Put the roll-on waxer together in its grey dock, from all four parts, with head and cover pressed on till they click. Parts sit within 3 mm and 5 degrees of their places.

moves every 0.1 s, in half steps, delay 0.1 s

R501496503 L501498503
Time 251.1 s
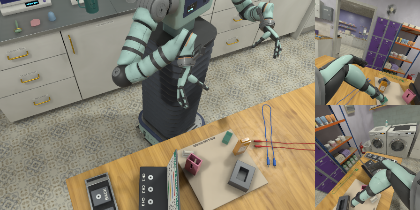C555 R541696398564558450426528439080t513490603i518589604m503590605e472708433 L621705470447545428422508563081t513510603i518411604m503411605e630732576

B500500498
L498496503 B501499492
R498498503 L498496503 B503497483
B505496474
B506495466
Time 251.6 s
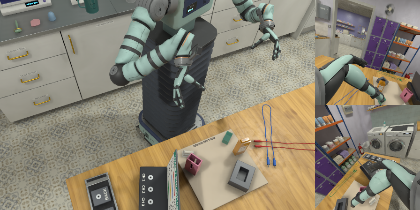C555 R536696398562558447424528441080t513490603i518589604m503590605e469708434 L619705467444545430425508565081t513510603i518411604m503411605e631732573

B507493459
B508492452
B509491445
B510490439
B510489434
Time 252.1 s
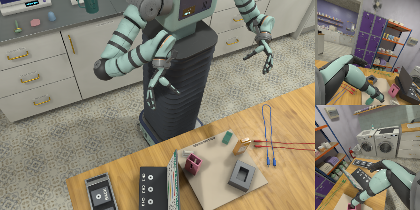C555 R510696394552558437415528456080t513490603i518589604m503590605e453709442 L604706447432545442438507578081t513510603i518411604m503411605e636732551

B511488429
B512487425
B512487423
B512487421
B513487420
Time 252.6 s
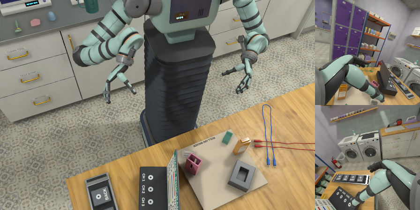C555 R469696399532558425406528482080t513490603i518589604m503590605e428709460 L575706422419545463462507592081t513510603i518411604m503411605e635732515

B513487420
B513486421
R501496503 B512487422
B512488425
B511488429
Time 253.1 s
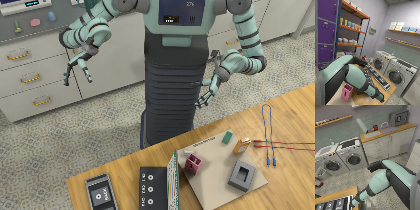C555 R429696416508558419405528511080t513490603i518589604m503590605e409709488 L537706407411545490492507599081t513510603i518411604m503411605e622732477

B511488433
B510490437
B509491443
B508492450
B507493457
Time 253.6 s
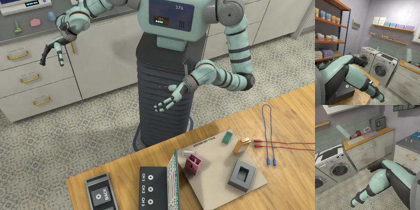C555 R402696439488558420410529534080t513490603i518589604m503590605e399708514 L504705404412545511516507598081t513510603i518411604m503411605e603732450

B506494464
B505495473
B503497481
B502499489
hold
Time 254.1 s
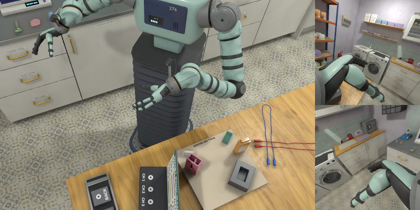C555 R391697451479558421415529544080t513490603i518589604m503590605e397708527 L489705405413545521527507596081t513510603i518411604m503411605e591732438

hold
hold
hold
hold
L509504497498502499500t500499501i500501501m500502500
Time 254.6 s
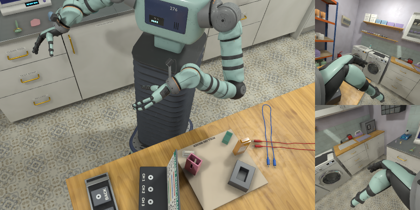C555 R392696451479558421415528544080t513490603i518589604m503590605e397708528 L489705405413545521527508596081t513510603i518411604m503411605e591732438

L521512490494504498500t500494501i500504501
L529518485488512497500t500475504i499515504m500509501
L532522483483518494500t500500501i500499500m500501500
L535522482477522492500
L534522481473524490500
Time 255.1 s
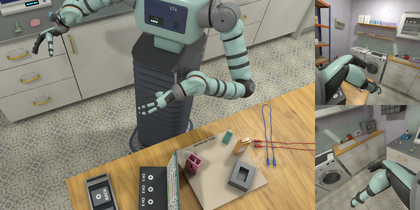C555 R392696451479558421415528544080t513490603i518589604m503590605e397708528 L495711401418551525538516591070t513500606i517419607m503415606e599728437

L532522480473524490500i500497499m500499500
L531522482473526490500
L532520483473526490500
L532520483472524492500e524472492
L532522483472526492500e512484496
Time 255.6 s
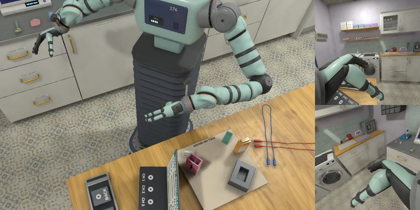C555 R392696451479558421415528544080t513490603i518589604m503590605e397709528 L504718395430565528560533573081t513508604i518413605m503413605e612716432

L531522484473526490500
L531522484473526490500
L530524483473526490500
L530522483472524489500
L530522483472524489500
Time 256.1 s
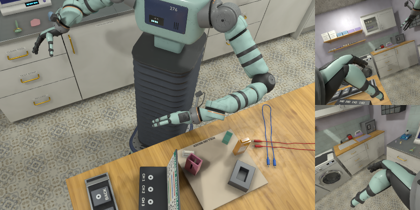C555 R392696451479558421415528544080t513490603i518589604m503590605e397708528 L513726390443578525578542546081t513508604i518413605m503413605e614713432

L531524484473526490500
L531524484473526490500
L530522486473524490500
L530522486473524490500
L531524484472526489500
